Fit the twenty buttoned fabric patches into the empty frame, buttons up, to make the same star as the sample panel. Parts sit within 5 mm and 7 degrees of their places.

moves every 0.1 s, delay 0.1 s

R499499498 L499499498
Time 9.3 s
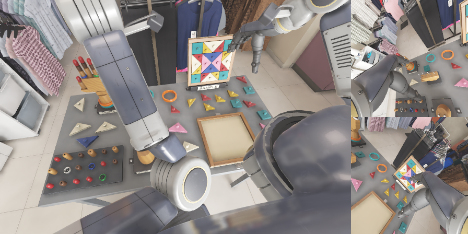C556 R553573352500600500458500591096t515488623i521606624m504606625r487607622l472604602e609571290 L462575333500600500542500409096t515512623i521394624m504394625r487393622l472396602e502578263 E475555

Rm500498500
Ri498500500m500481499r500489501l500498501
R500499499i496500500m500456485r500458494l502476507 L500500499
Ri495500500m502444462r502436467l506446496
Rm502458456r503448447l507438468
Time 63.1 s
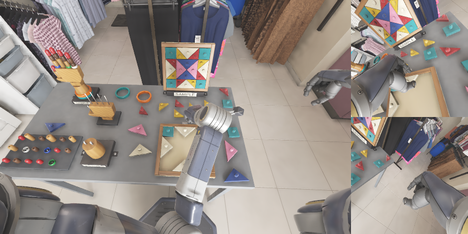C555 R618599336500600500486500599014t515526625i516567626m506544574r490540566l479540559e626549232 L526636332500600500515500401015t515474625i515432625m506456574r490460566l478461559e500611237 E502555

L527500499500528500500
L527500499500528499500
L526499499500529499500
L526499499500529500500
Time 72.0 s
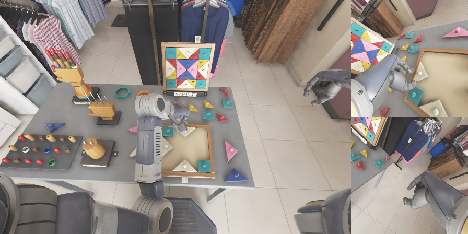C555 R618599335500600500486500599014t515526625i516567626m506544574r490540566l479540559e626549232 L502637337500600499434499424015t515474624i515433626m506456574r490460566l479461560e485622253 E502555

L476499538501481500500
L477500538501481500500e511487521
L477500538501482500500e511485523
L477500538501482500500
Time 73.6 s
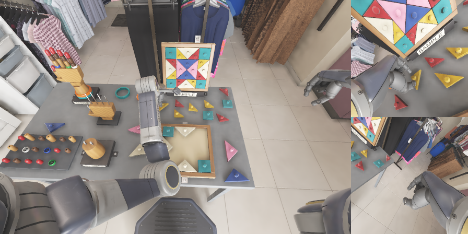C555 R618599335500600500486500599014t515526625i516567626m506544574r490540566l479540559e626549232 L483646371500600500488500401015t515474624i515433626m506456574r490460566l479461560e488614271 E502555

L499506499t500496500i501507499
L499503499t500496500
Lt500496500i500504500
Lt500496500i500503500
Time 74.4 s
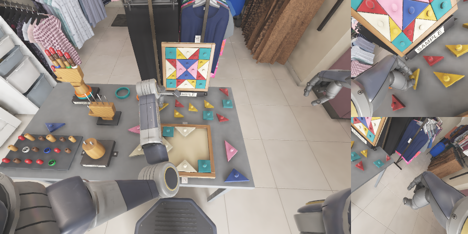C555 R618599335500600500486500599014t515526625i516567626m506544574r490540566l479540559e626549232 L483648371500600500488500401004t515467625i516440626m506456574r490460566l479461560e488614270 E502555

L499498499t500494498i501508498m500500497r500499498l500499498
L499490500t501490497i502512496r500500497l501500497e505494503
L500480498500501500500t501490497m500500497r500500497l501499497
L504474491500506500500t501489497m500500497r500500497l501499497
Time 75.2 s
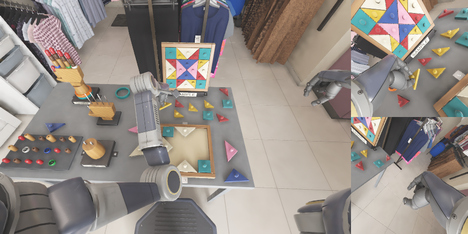C555 R618599335500600500486500599014t515526625i516567626m506544574r490540566l479540559e626549232 L489636358500600501459500409003t515466624i516442625m506456568r490460560l479460555e488616266 E502555

L522499452499528500500m500500497r500499497l500499498e494512478
L522500452499528499500e491512479
L521500452499528499500m500500497l500499498e490512480
L521500452499528500500m500500497r499499498e489511482
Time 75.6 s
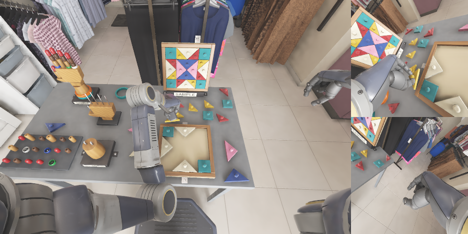C555 R618599335500600500486500599014t515526625i516567626m506544574r490540566l479540559e626549232 L498636337500600500425500434003t515466624i516442625m506456565r490459557l478459552e484621256 E502555

L522501452499529500500e489510483
L522501452499529499500e490508484
L522500452499528499500m500499500r500498499
L522500452499528500500
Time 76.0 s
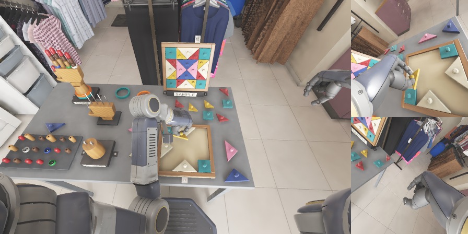C555 R618599335500600500486500599014t515526625i516567626m506544574r490540566l479540559e626549232 L508636316500600501404500471003t515466624i516442625m506455563r490458556l478459551e479626248 E502555

L521501453499528500500
L519504456499526500500
L517508463499523500500e492504489
L510513478499514499500e493503492
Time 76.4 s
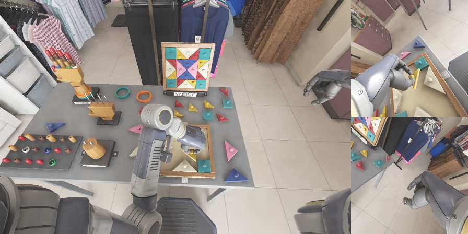C555 R618599336500600500486500599014t515526625i516567626m506544574r490540566l479540559e626549232 L517638298499600501401499510003t515466624i516442625m506455563r490457556l478459551e474628244 E502555

L503516491499506499500
L499511498
L499503499500500500500
L499500500
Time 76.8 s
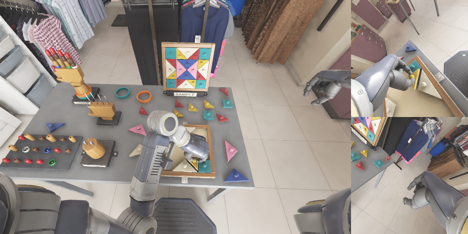C555 R618599336500600500486500599014t515526625i516567626m506544574r490540566l479540559e626549232 L518642296500600500401500516003t515466624i516442625m506455563r490457556l478459551e472629242 E502555

hold
Lt502489497
L499500499500498500500
L499501499500497500500
L499504499
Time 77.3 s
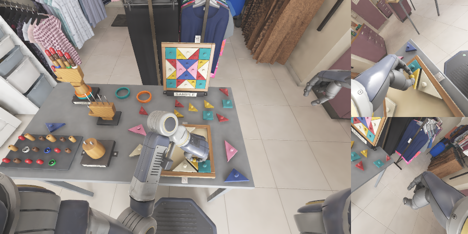C555 R618599336500600500486500599014t515526625i516567626m506544574r490540566l479540559e626549232 L518642296500600500401500514003t516466624i516442625m506455563r490457556l478459551e471629242 E502555

L499507499
L499508498
L499506497
L500503497
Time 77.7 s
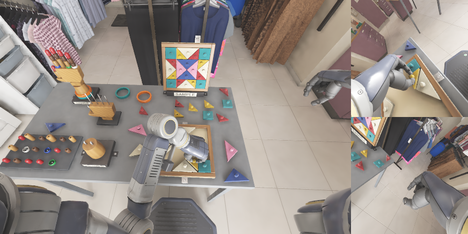C555 R618599336500600500486500599014t515526625i516567626m506544574r490540566l479540559e626549232 L518645295500600500401500513003t516466624i516442625m506455563r490457556l478459551e468630241 E502555

L500501497500499500500t501492498i501508498
L499501498t500497499i500503499
L499501499t500501500i500499500
Lt500502500i500498500
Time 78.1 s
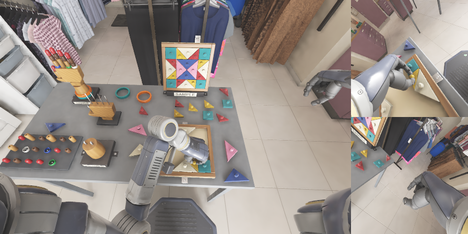C555 R618599336500600500486500599014t515526625i516567626m506544574r490540566l479540559e626549232 L518646295500600500401500512004t515467624i516441625m506455563r490457556l478459551e467630240 E502555

Lt500503500i500497500
Lt500504500i499496500
Lt500504500
Lt501504500i500497500
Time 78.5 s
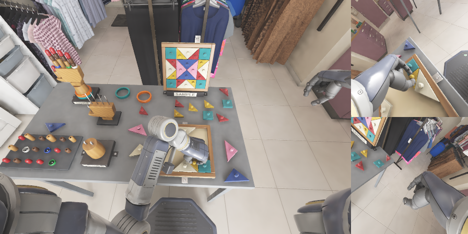C555 R618599336500600500486500599014t515526625i516567626m506544574r490540566l479540559e626549232 L518646295499600500401500512009t515470624i516439625m506455563r490457556l478459551e467630240 E502555

Lt500502500
Lt501500500
R495500502500499500500 L499493499t500501500i500495500m500501505r500502504l500501502
R489501507500498500500 L499484499i499494500m500500505l501502506
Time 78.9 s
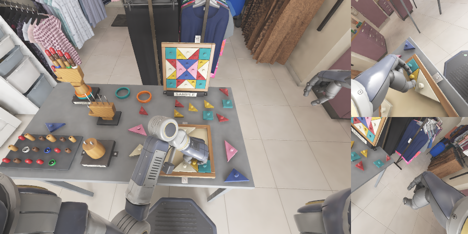C555 R618599336500600500486500599014t515526625i516567626m506544574r490540566l479540559e626549233 L518646295499600500401500512012t516472624i516436625m506455563r490457556l478459551e468630240 E502555

R480508514500497500500 L490476501500497500500i499497500m500501504r500502507
R470518521500496500500 L477472504500494500500t499501500m500500503r500500504l500501502
R469520521500495500500e500506526 L470477506500493500500r500500502l500500502e508497506
R476516516500496499500 L472486505500494500500m500500502r500500502l500500502e505498504
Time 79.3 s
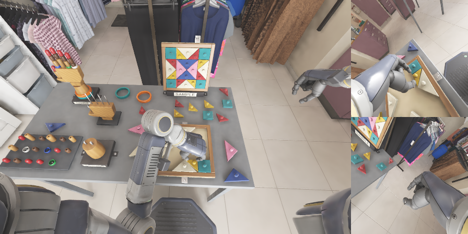C555 R608605343499600500481500598014t515526625i516567626m506544574r490540566l479540559e626551242 L512636296500600500400500506015t515473624i515432625m507456569r490459562l478461557e471629243 E502555

R482512512501497499500 L476491504500495500500m500500502e494502507
R483511511501497500500 L476492505501495500500m500500502r500500502e479506513
R483511510 L476493504500495500500m500500502r500500502l501500501e469508516
R484511510500498500500 L478494503500496500500m500500502e470506514
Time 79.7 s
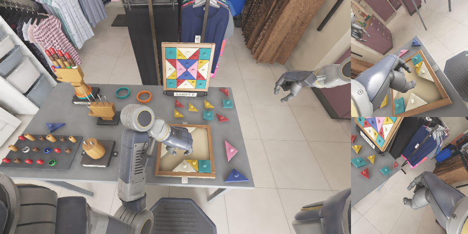C555 R600611349500600500476500597014t515526625i516567626m506544574r490540566l479540559e626553250 L501631299500600501400500498015t515473624i515432625m507456571r490459564l478461559e464631248 E502555

R485510509500497500500 L480495503500497500500m500500502r500501501e474503511
R486509509 L481495503500496500500e476502509
R487509509501498500500 L481495503500496500500m500500502e477501508
R486509509 L480495503500496500500e478500508
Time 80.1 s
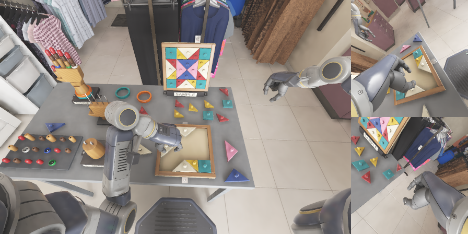C555 R594616354500600500473500596014t515526625i516567626m506544574r490540566l479540559e625555255 L493629300500600500400500492015t515473624i515432625m507456573r490460566l479461559e453632251 E502555

R486509509500498500500 L479495504500496500500e478500507
R486509509500497500500 L479495504500496500500e478499507
R485510510500497499500 L479495504500496500500e478498507
R485510510500498499500 L478495504500496500500e479498506
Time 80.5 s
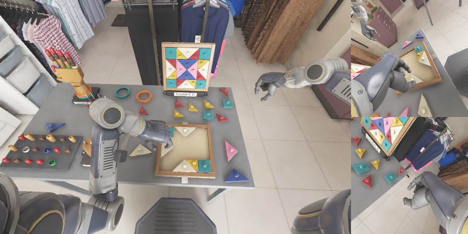C555 R588621358500600500469500595014t515526625i516567626m506544574r490540566l479540559e623558262 L484627302500600500401500486015t515473624i515432625m507456574r490460566l479461559e443632254 E502555

R484510510500498500500 L477494504500496500500e479497505
R480514513500497500500 L471492505500494500500e474495505
R475518517501496500500 L464491507500493500500e468494505
R471522520501495500500 L458490508499492500500e465492504
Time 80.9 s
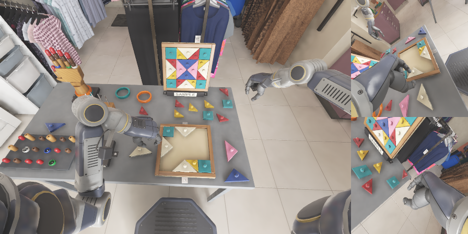C555 R580627364500600500465500594014t515526625i516567626m506544574r490540566l479540559e619562271 L473624305500600501402500479015t515473624i515432625m507456574r490460566l479461559e432630256 E502555

R470527522500495500500 L452488509499491500500e463489502
R473529519500495500500 L448487510500490500500e463487500
R482526511501496500500 L448487510500489500500e464486498
R492518504501498500500 L449486510500490500500e462483496
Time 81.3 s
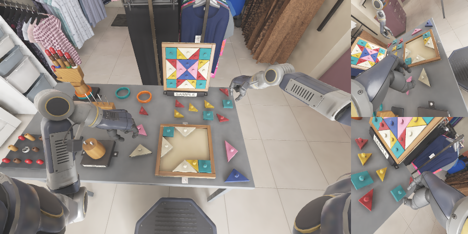C555 R569639373500600499458500591014t515526625i516567626m506544574r490540566l479540559e612570281 L452619309500600500406500465015t515473624i515432625m507456574r490460566l479461559e416625255 E502555

R498507500 L449486510500490500500e459478492
L449487510500490501500e458474488
R500499499 L449487510500490501500e459471485
L449487510500490500500e461468483
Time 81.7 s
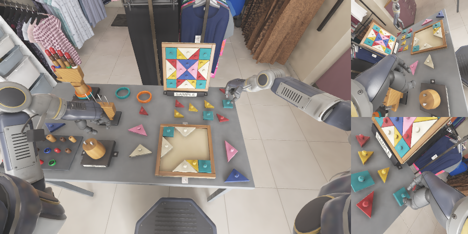C555 R568642374500600500457500590014t515526625i516567626m506544574r490540566l479540559e611571282 L429613314500600500413500451015t515473624i515432625m507456574r490460566l479461559e398614250 E502555

L449486510501490500500e464465482
L450486510501490500500e468463483
L450487510500489500500e476468489
L449487510500489500500e484476498
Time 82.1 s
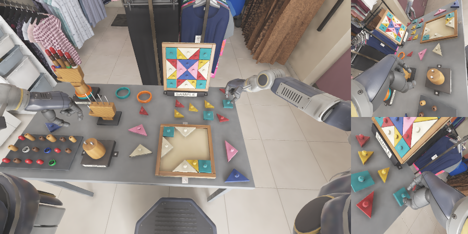C555 R568642374500600500457500590014t515526625i516567626m506544574r490540566l479540559e612571282 L407607319500600500422500438015t515473624i515432625m507456574r490460566l479461559e384599243 E502555

L450486510500490501500e488480504
L450486511501490501500e489480506
L450487510501490501500e490479507
L455490508500491501500
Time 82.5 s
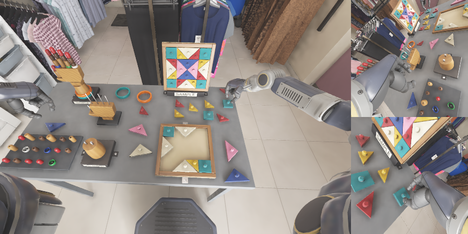C555 R568642374500600500457500590014t515526625i516567626m506544574r490540566l479540559e612571282 L384601324501600500433500426015t515473624i515432625m507456574r490460566l479461559e379589245 E502555

L467495506500493501500
L480500504500496500500
L491501501
hold
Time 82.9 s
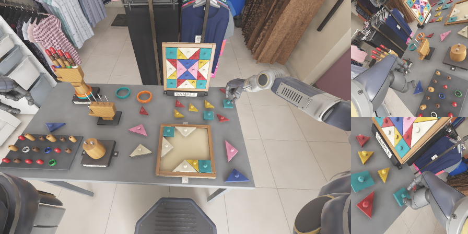C555 R568642374500600500457500590014t515526625i516567626m506544574r490540566l479540559e612571282 L371600327501600499439500420015t515473624i515432625m507456574r490460566l479461559e378586247 E502555

hold
hold
hold
L502499499
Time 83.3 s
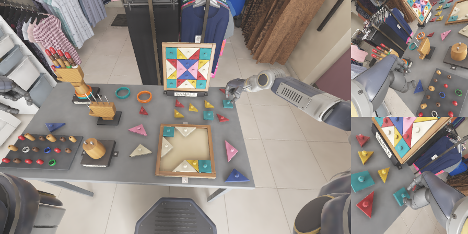C555 R568642374500600500457500590014t515526625i516567626m506544574r490540566l479540559e612571282 L371600327500600500439500421015t515473624i515432625m507456574r490460566l479461559e378586247 E502555

R501499500
L502499499
R501499499
hold
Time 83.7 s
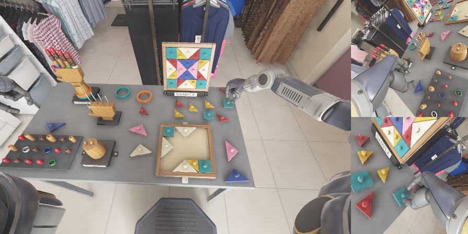C555 R568642374500600500457500590014t515526625i516567626m506544574r490540566l479540559e612571282 L371600327500600499439500420015t515473624i515432625m507456574r490460566l479461559e378586247 E502555

hold
R500506499
R500513499
R500514499
R500511499t500505500i500494500
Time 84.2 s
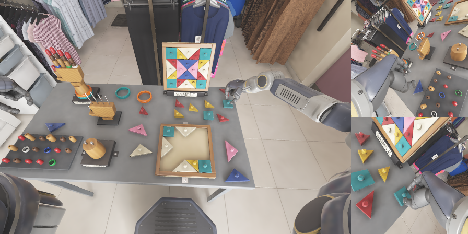C555 R568646374500600500457500590014t515526625i516567626m506544574r490540566l479540559e611574282 L371600327500600500439500421015t515473624i515432625m507456574r490460566l479461559e378586247 E502555

R501506499t500506500i500493500
R501502499t500506500i500493500
Rt500505500i501492499
Rt500500499i501492499
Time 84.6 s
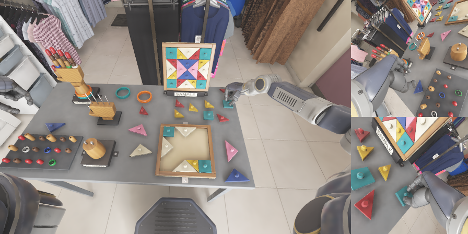C555 R568648374500600500457499590007t515531625i515561626m506544574r490540566l479540559e611575282 L371600327500600500439500421015t515473624i515432625m507456574r490460566l479461559e378586248 E502555

Ri501492499
Rt500503499i500497499
Rt501509498i501495498m500500499r500500499
Rt501514497i501491496m500500497r500500497l500500497
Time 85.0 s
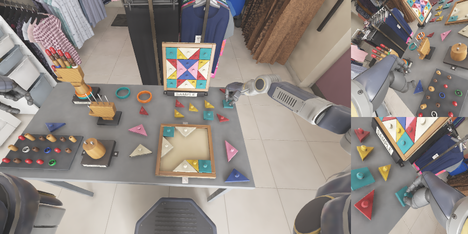C555 R568648374500600500457499590004t515531624i516557626m506544574r490540566l479540559e611575282 L371600327500600499439500421015t515473624i515432625m507456574r490460566l479461559e378586247 E502555

R501500498t501515496i502489496
R501491499t501513496m500500497r500500497
R500481498m500500497r500500497l501501498
R496474493t501512497i502488496m500500497l501501498e505482500
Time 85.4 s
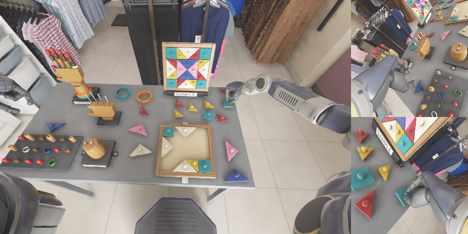C555 R568644374500600500457500590002t515533624i516557626m507544570r490540562l479540556e611573282 L371600327500600499439500421015t515473624i515432625m507456574r490460566l479461559e378586247 E502555

R489473486500499500500m500500497r500500497l501501498e507477497
R480480476
R472489466m500500497r500501497l500500498
R468495460
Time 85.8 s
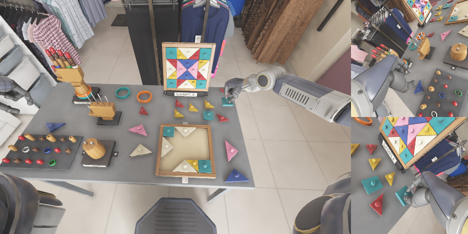C555 R559636364500600500457500590003t515533624i516557626m507544567r490540559l479541554e615564279 L371600327500600500439500421015t515473624i515432625m507456574r490460566l479461559e378586247 E502555

R467498459
R466500459m500500497r500501498l500501498e502496497
R466500459
R466500460500499500500
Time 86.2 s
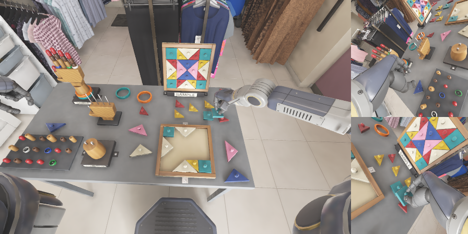C555 R544636346500600501456500590003t515533624i516557626m507544564r490541557l478542551e617564276 L371601327500600499439500421015t515473624i515432625m507456574r490460566l479461559e378587247 E502555

R467501460m500501499r500501499e496513504
R470503463e495513506
R475508469
R485513482
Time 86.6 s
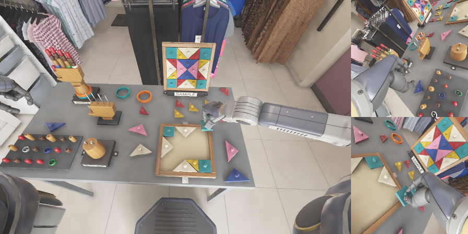C555 R531637331500600501456500590003t515533624i516557626m507545563r490542556l478542551e615569278 L371599327500600500439500421015t515473624i515432625m507456574r490460566l479461559e378586248 E502555

R495516493
R500511498
hold
hold
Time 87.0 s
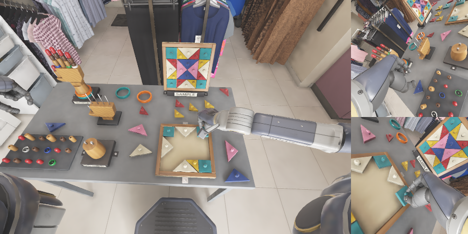C555 R529642329500600500456500590003t515533624i516557626m507545563r490542556l478542551e614574278 L371600327500600499439500421015t515473624i515432625m507456574r490460566l479461559e378586248 E502555

R501499499
hold
R501500500500502500500
R500502500500504500500
R500505500500504500500
R500507499
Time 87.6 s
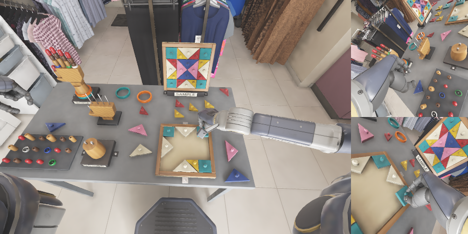C555 R529642329500600500459500591003t515533624i516557626m507545563r490542556l478542551e613576278 L371600327500600500439500421015t515473624i515432625m507456574r490460566l479461559e378586248 E502555

R501507500
R502506501
R503504501
R503501501t501509498i501491497
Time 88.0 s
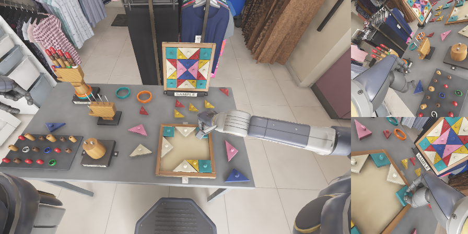C555 R530645330500600500460500592003t515533624i516557626m507545563r490542556l478542551e613578278 L371600327500600500439500421015t515473624i515432625m507456574r490460566l479461559e378586248 E502555

R501500500t500503499i500497499
R501500500t500499500i500501500
Rt500498500i500502500
Rt500497500i500504500
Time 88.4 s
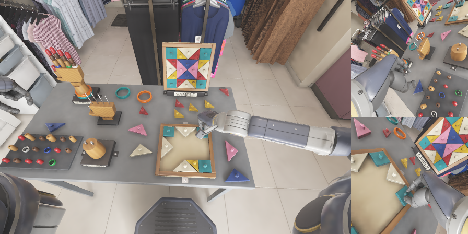C555 R530646330500600500460500592005t515531625i516558626m507545563r490542556l478542551e613578278 L371600327500600500439500421015t515473624i515432625m507456574r490460566l479461559e378586248 E502555

Rt500496500i499505500
R500500499t500495500i499507500m500498503r500500503l500498504
Rt500498500m500499503r500499504l500499503
Ri499504500m500499507r500498507l501498506
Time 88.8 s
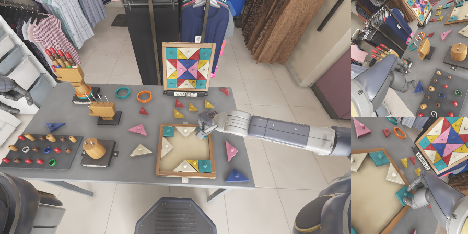C555 R530646330500600500460500592012t515527625i515563626m507544564r490542558l478541553e613578278 L371600327500600500439500421015t515473624i515432625m507456574r490460566l479461559e378586248 E502555

R501498499t501499500i500504500m500500504
R501491499i500504500r499500504l500500503
R501484501500499500500t500499500i500501500m500500502r500500502l500500502e502485504
R505481508500496500500r500500502l500500502e503475505
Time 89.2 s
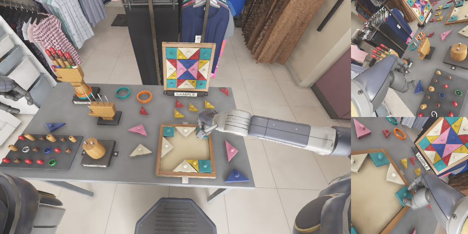C555 R530643330500600500460500592015t515526625i515568626m507544569r490541564l478540557e613575278 L371600327500600499439500421015t515473624i515432625m507456574r490460566l479461559e378586248 E502555

R509480518500492500500m499500502
R514486530499489500500m499500502r500500502
R517494539500487501500m500500502r500500501
R518502542501487501500m500500502
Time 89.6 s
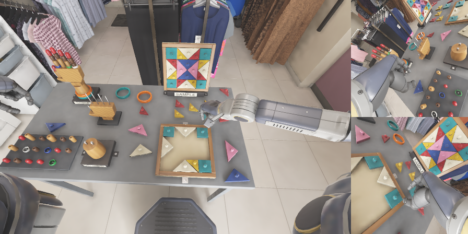C555 R535637341501600499448501585015t515526625i515568626m506543572r490540566l479539559e614562281 L371600327500600500439500421015t515473624i515432625m507456574r490460566l479461559e378586248 E502555

R516508538501488500500m500500502
R511512524500491500500m500500502
R505513511500494501500
R503509503
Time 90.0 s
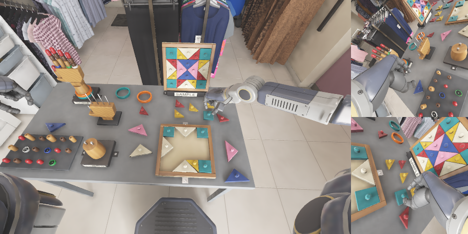C555 R540641355500600500435500576015t515526625i515568626m506543574r490540566l479539559e611565284 L371600327500600499439500421015t515473624i515432625m507456574r490460566l479461559e378586247 E502555

R501503499
hold
R500499498500499500500
hold
